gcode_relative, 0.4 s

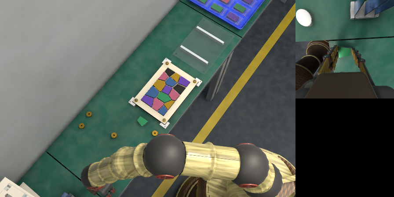R 552 198 41, 0 -1 -100, 97 -26 0, 48. Base. Camera 261 308 1520, 18 -34 -92, -92 -40 -3

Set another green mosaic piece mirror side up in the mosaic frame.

G91 G1 X-19.3 Y-91.0 Z22.1 A0.0 B0.0 C0.0 S44.0
